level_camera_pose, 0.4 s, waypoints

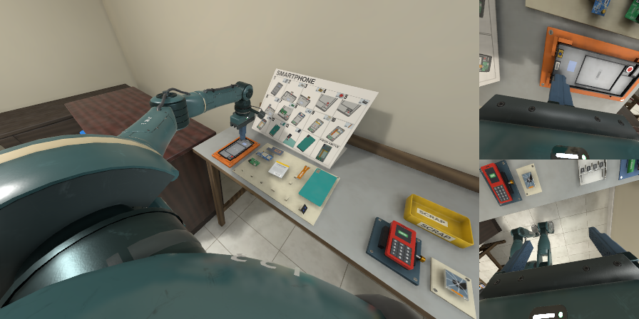R 454 202 -88, 0 100 0, 74 0 -67, 110. L 14 432 621, 0 100 0, -67 0 -75, 0. Base. Camera 460, 0 68 73, 100 0 0
R614550228500600500574500433110 L503608405500600500433500425000 B500500500

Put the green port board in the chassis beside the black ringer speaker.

L507604394500600500469500405016
